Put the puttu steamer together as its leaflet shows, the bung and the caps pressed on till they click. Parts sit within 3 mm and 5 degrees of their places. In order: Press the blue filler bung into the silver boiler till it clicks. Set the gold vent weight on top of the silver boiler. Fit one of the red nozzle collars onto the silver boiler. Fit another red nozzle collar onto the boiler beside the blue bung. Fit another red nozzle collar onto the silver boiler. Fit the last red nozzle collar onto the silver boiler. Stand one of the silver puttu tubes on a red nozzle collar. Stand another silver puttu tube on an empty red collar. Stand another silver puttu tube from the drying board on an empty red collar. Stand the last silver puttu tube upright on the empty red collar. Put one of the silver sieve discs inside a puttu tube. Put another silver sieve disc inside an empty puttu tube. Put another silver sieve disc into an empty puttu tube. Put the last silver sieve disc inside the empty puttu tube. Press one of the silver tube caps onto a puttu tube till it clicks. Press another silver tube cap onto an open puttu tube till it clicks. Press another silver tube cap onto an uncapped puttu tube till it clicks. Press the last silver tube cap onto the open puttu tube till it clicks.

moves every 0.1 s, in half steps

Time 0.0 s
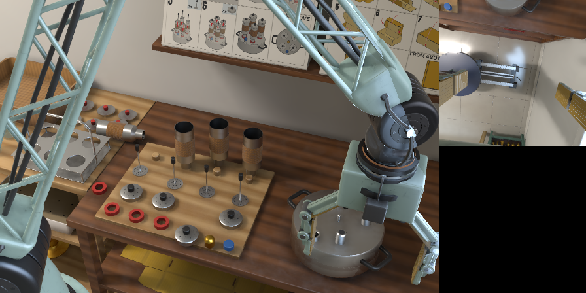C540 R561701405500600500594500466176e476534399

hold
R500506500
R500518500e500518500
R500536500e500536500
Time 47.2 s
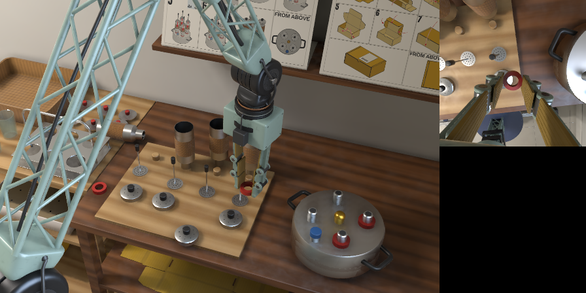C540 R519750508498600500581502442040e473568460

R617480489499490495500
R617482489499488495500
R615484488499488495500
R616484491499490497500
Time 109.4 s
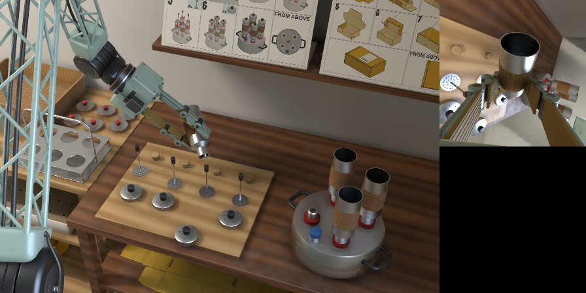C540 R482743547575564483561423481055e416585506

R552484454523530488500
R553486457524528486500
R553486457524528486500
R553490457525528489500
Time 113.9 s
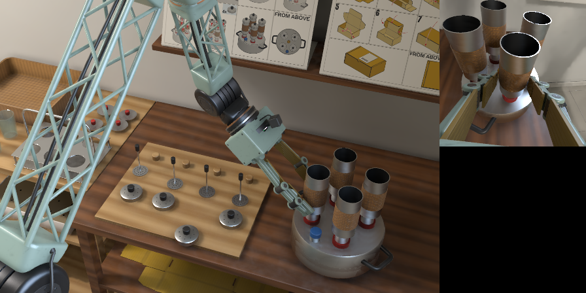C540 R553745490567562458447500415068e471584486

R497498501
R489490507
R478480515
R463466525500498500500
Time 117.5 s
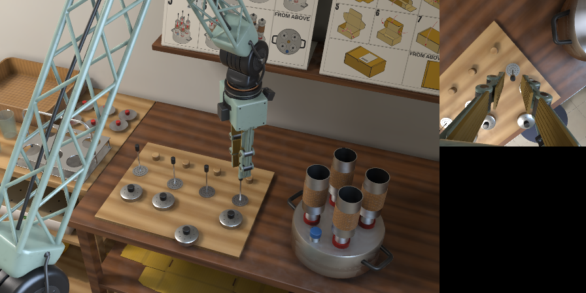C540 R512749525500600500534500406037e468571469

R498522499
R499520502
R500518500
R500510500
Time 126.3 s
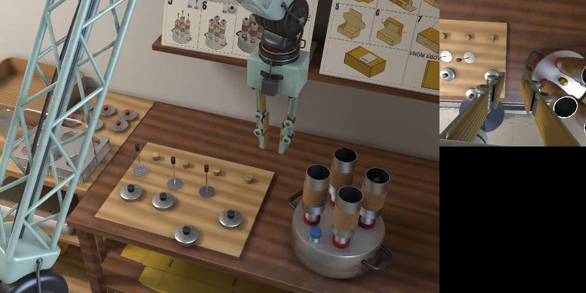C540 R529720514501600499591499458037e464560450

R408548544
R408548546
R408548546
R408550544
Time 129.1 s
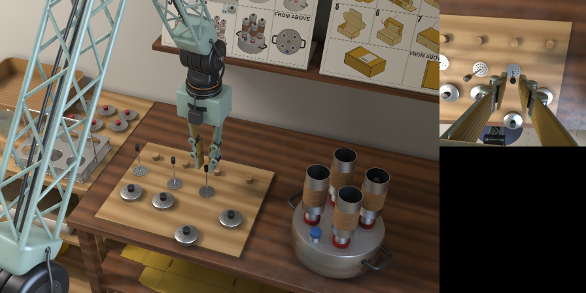C540 R489754533500600500591500458027e457571477

hold
hold
hold
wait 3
R500484500
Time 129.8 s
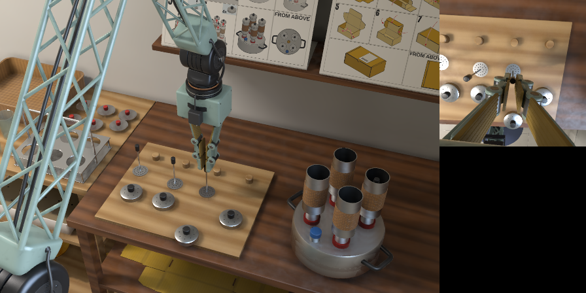C540 R489754533500600500591500458011e457571477

R504466498
R517440487
R533426475
R548416461
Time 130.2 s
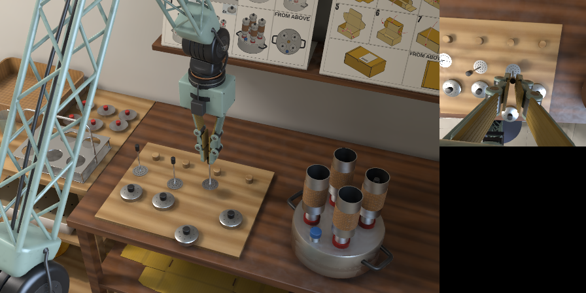C540 R491746532500600500591500458011e454565469

R558418453
R564422449
R567424449498500499500
R569424450
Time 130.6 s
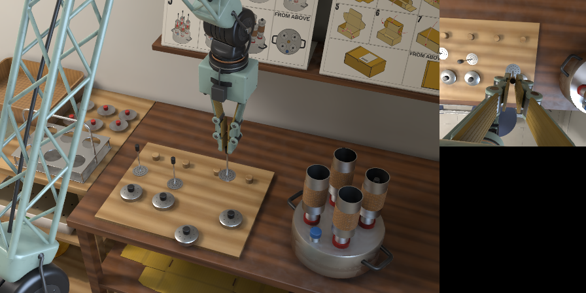C540 R505726521499600502591501458011e455558454

R568426447
R568424447
R568426447
R567424449
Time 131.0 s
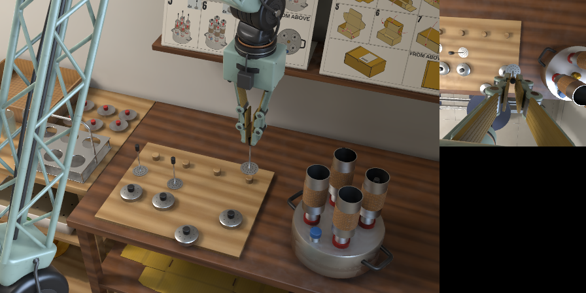C540 R519710510499600502591502458011e455554441

R567426449
R568428447
R572432444
R576440440
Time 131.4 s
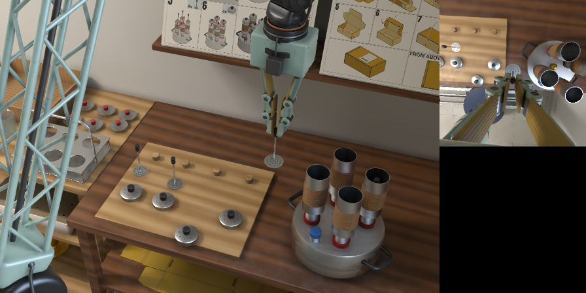C540 R533695499499600502591501458011e455551432

R580448438
R586462436
R588474433
R591486430498500499500
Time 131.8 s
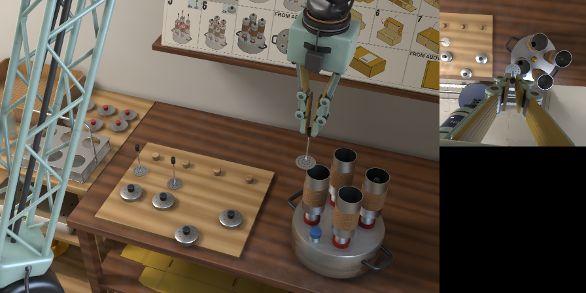C540 R550686486499600502591502458011e461552427

R591496430
R588512433
R576522440
R554528459
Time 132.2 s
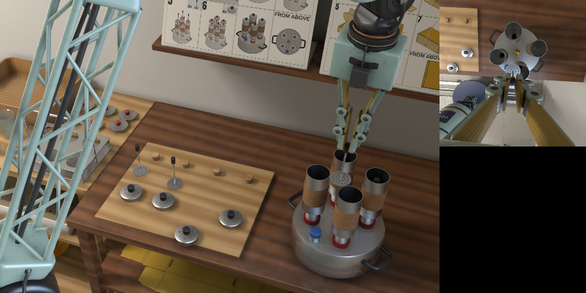C540 R568687473498600502591503458011e472555424

R529530478
R511520493
hold
hold
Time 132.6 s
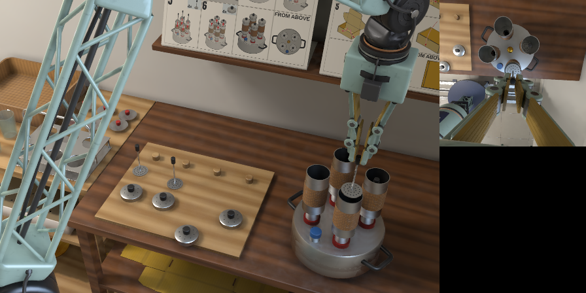C540 R571691470499600501591501458011e475557424

hold
hold
R498514499
R499528497
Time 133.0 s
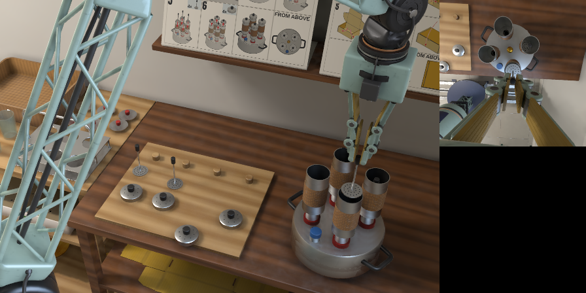C540 R571691470499600501591501458011e475557424

R500546500
R500556500
R500578500498500499500
R500590500
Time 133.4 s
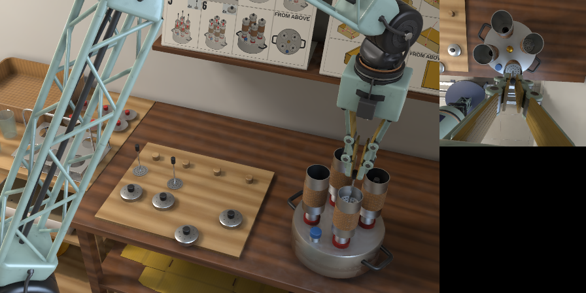C540 R571704470499600500591501458011e480560426

R500582500
R500558500
R498540499
R500530500501500498510
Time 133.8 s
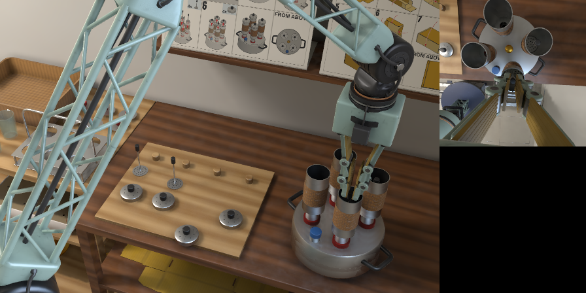C540 R571718470499600500591501458011e486563429

R500516500501500498503
hold
R500500500
R500500500500500500494
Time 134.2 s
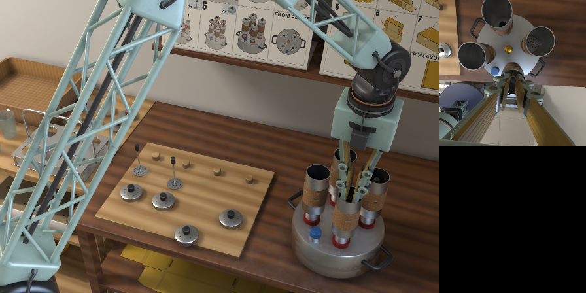C540 R571720470500600500591500458014e486564430

hold
R500500500500500500503
hold
hold
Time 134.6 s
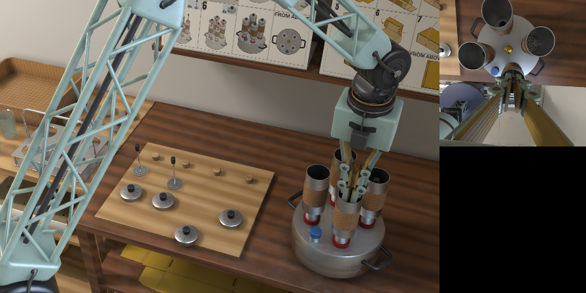C540 R571720470500600500591500458006e486564430

hold
hold
hold
R500484500
R497466501
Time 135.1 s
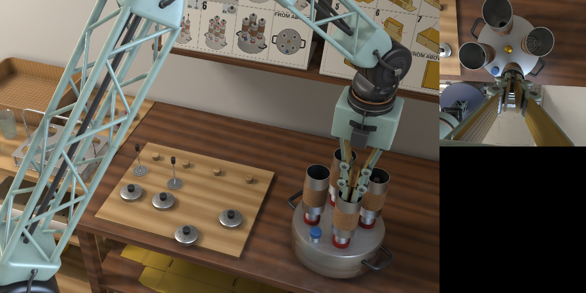C540 R571718470500600500591500458008e486563429

R491452504
R480454514
R456464532
R430476549
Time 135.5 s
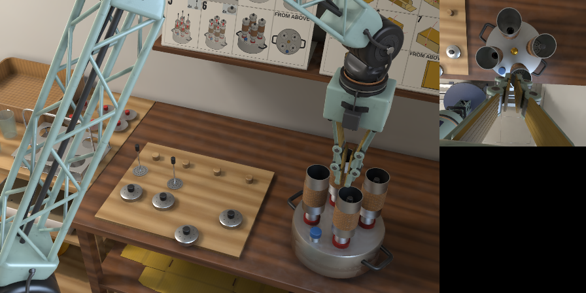C540 R565709474500600501591500458008e479560428

R411490562
R406500566499500502529
R406510566
R405514565
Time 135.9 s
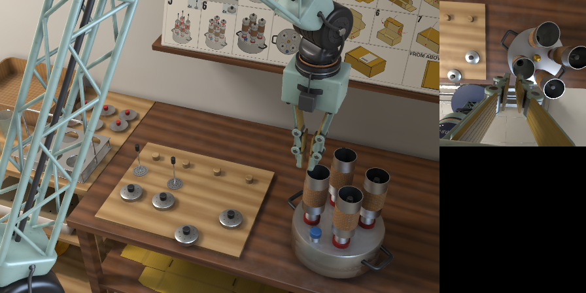C540 R545710487501600499591499458020e467556433

R407520564
R407524564
R408530562
R410534563
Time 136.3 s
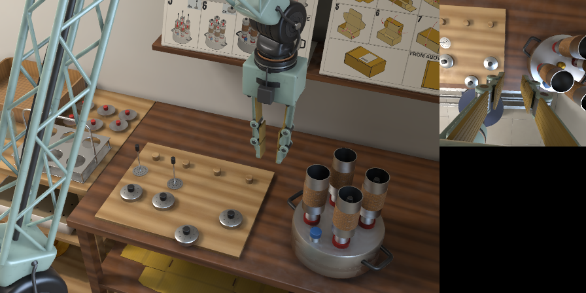C540 R526715500501600499591498458037e459554439

R410538563
R410540563
R409540561
R411538562
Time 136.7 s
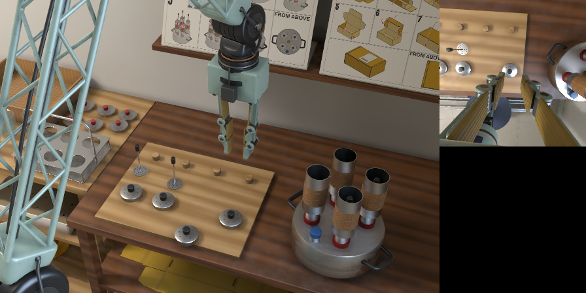C540 R507723513501600499591498458037e454556448

R411538562
R410538563
R410542563
R410542563
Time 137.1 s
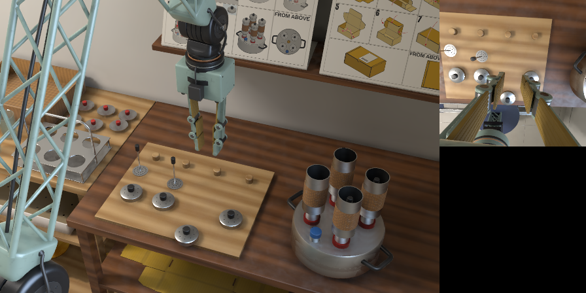C540 R491730524501600499591498458037e448558458

R411540562
R413542563
R417548558
R425554554
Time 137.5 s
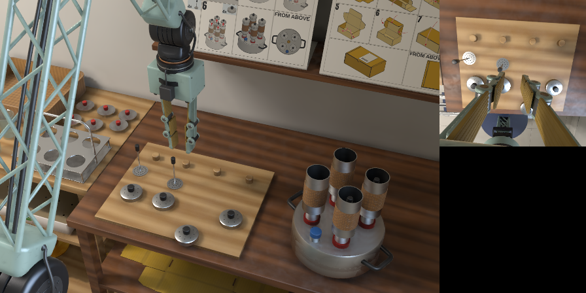C540 R470740538501600498591498458037e442562470

R449550535
R473540519
R492522507
hold
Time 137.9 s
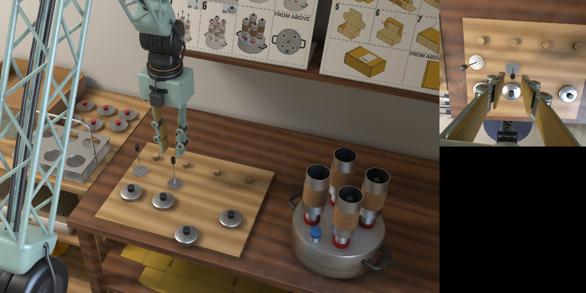C540 R465747542500600499591499458037e440567478

hold
hold
hold
R500512500
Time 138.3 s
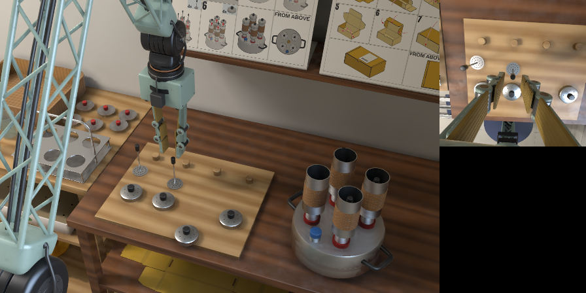C540 R465747542500600500591500458037e441567478

R500522500
R501528503
R502524501
R500520500
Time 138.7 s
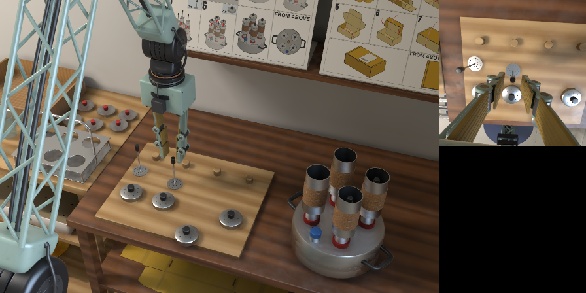C540 R465752542500600500591500458037e442569481

R500518500
R500510500
R500504500
hold
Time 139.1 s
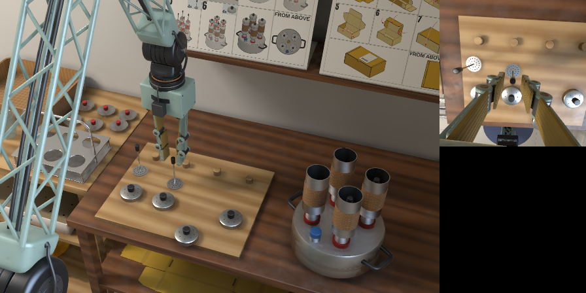C540 R465754542500600500591500458037e443570483

R500500500500500500463
hold
hold
hold
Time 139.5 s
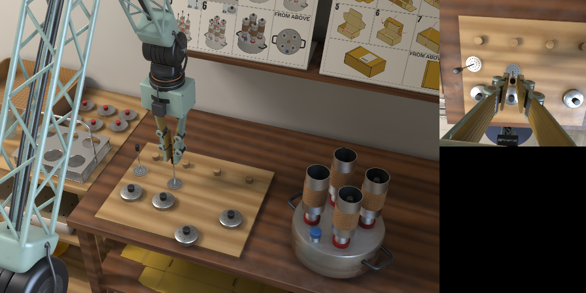C540 R465754542500600500591500458012e443570483

hold
hold
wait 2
R500484500
R503468499
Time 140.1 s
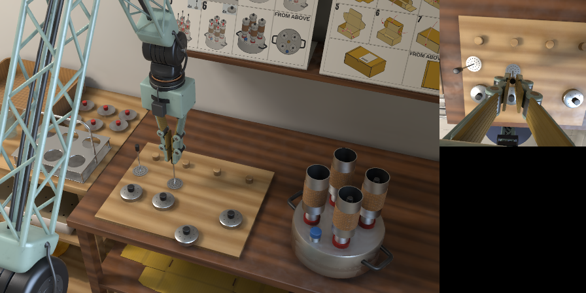C540 R465754542500600500591500458011e443570482

R521448491
R543438486
R565432475
R579436472
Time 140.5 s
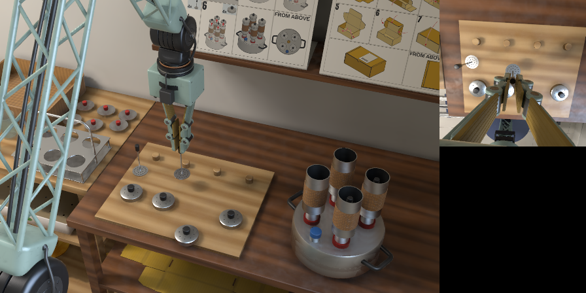C540 R473741539499600501591501458011e444564472

R590442469
R593444468
R594444466
R592446465
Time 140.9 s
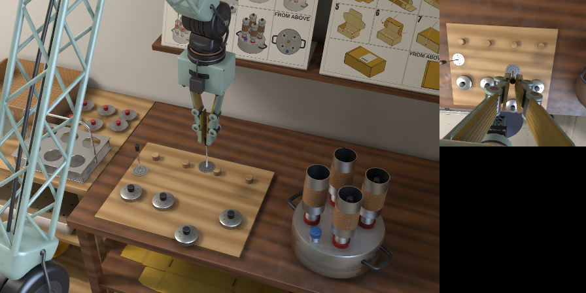C540 R489730533498600501591502458011e450560461

R592446465
R593446468
R593446468
R593448468
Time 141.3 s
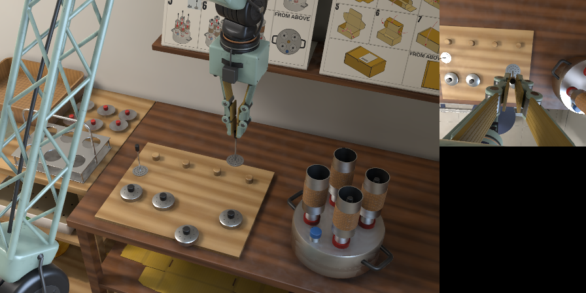C540 R511717526498600501591502458011e456558453

R594448466
R594446466
R594446466
R593446468
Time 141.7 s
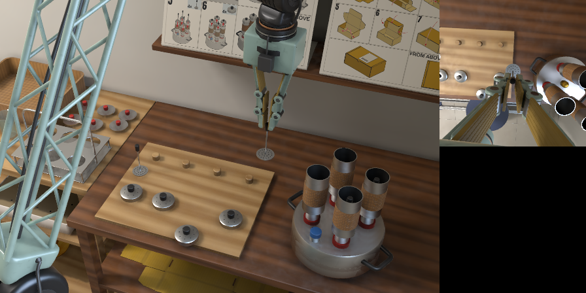C540 R528707520498600501591502458011e462558447

R591448467
R592448465
R594448466499500497500
R595450467
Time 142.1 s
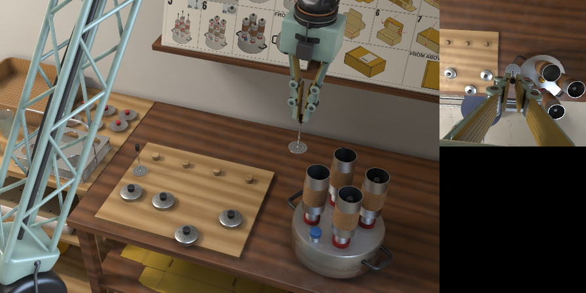C540 R549694512498600501591502458011e469559443

R596456466
R596464466
R584482470
R570502476
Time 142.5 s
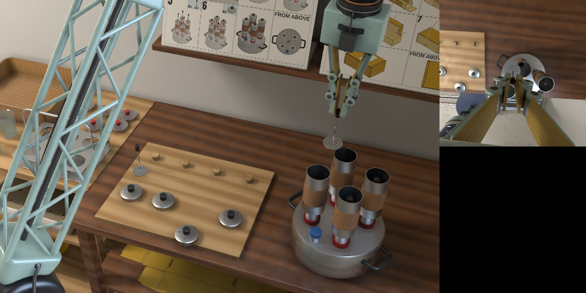C540 R568686505498600501591502458011e478563441

R543522486
R520528493
R504522500
R502506501
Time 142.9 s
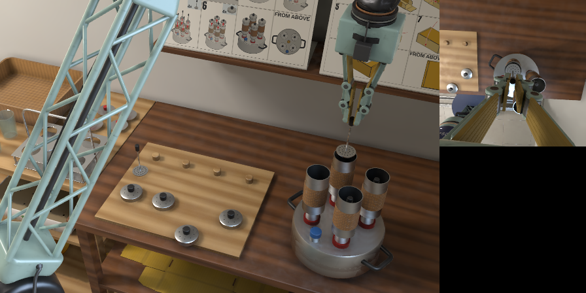C540 R574691503499600500591501458011e483566442

R500500500
hold
hold
hold
R499512502
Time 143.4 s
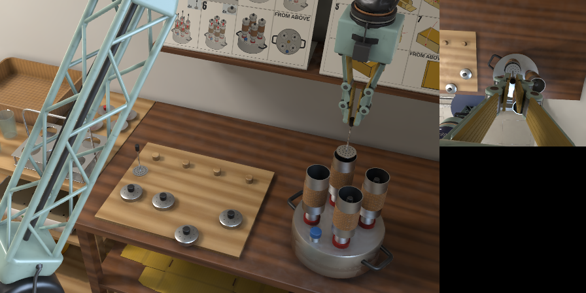C540 R574691503500600500591501458011e482565442

R499526502
R499546502
R500560500
R500580500
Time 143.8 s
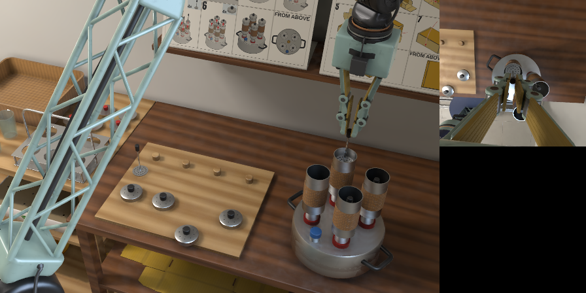C540 R574702503499600500591501458011e485567444

R500590500
R500578500
R500558500
R498538499
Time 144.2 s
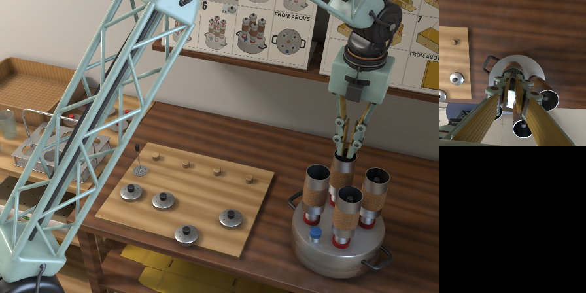C540 R574716503499600500591501458011e490572447

R500528500501500498510
R498516499500500500503
hold
hold
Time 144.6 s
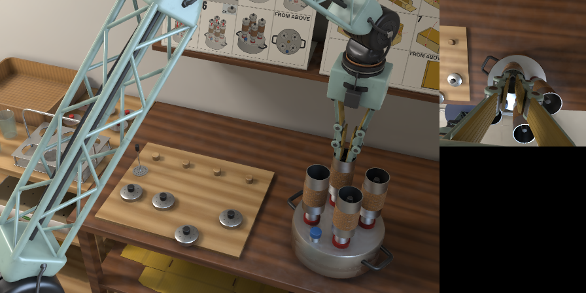C540 R574720503499600500591501458014e491573448

R500500500500500500494
hold
R500500500500500500503
hold
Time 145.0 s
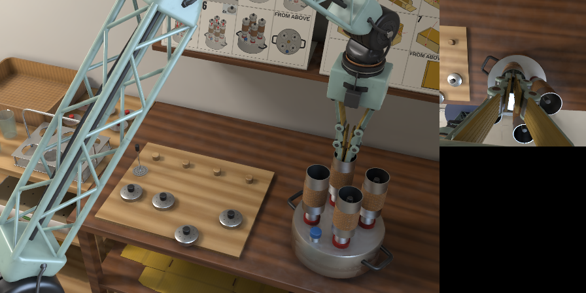C540 R574720503499600500591501458006e491573448

hold
hold
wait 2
R502484501
R499464502
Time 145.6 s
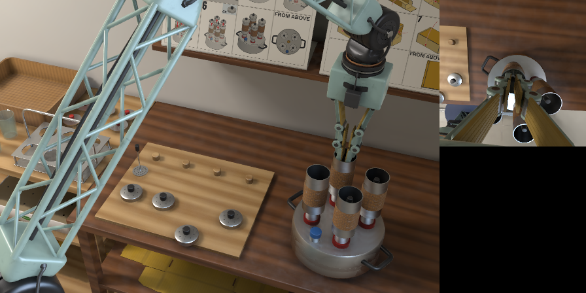C540 R574719503499600500591501458008e491572448

R491450504
R479450509
R451468520
R423492529
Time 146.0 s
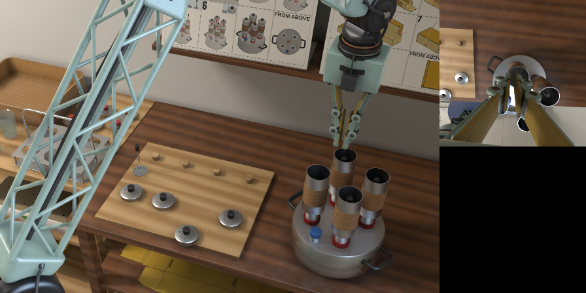C540 R569709505500600501591501458008e484568446

R403514539
R395522541500500500528
R393524542
R393524542
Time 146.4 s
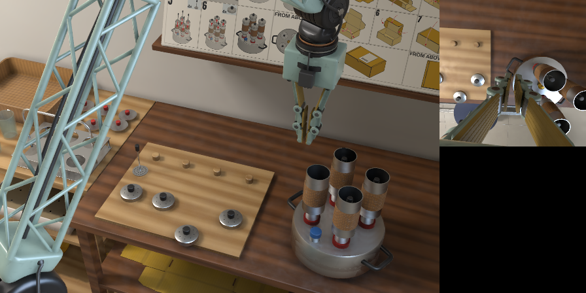C540 R548713514501600500591499458010e473563449

R394526543
R394526543
R393526542
R393526542
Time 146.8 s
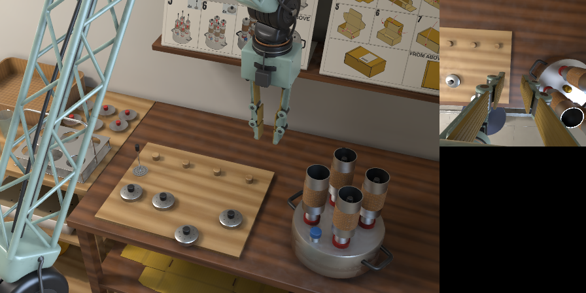C540 R525719522502600500591499458037e463561454

R394526543
R394526543
R393528544
R392526543
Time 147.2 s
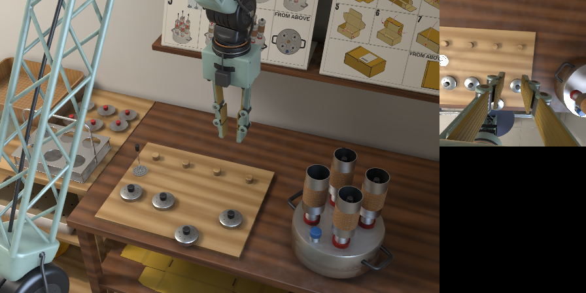C540 R503725531502600500591498458037e453560459

R393526544
R394526543
R394526543
R393526542
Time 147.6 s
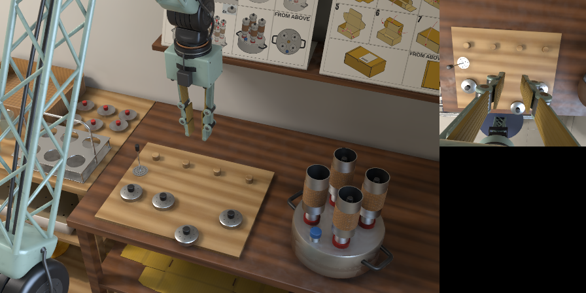C540 R481730540502600500591498458037e444561466

R393528544
R393528544
R393528544
R394530543
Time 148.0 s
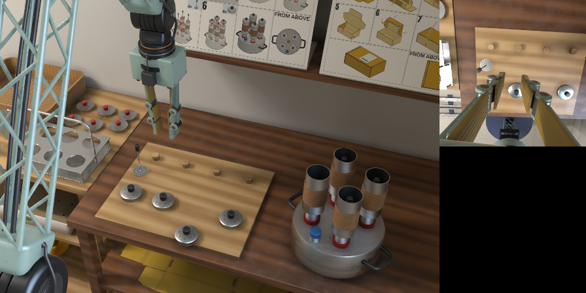C540 R458736548502600499591498458037e434563474

R400538541
R409544537
R436544527
R466536515
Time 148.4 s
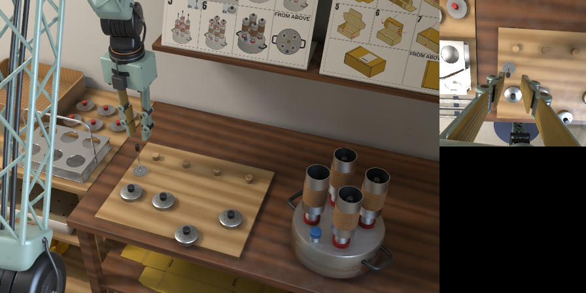C540 R441743555502600499591498458037e425567483

R490520506
hold
R500500500
hold
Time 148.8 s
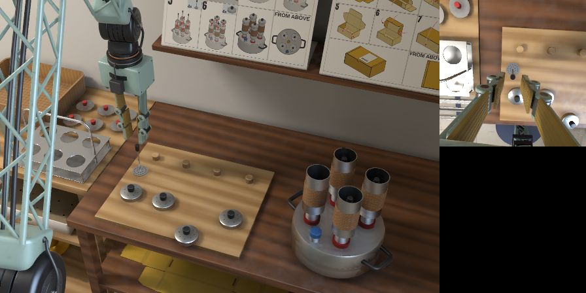C540 R438747556500600500591500458037e425569485

hold
hold
R502512501
R501522498
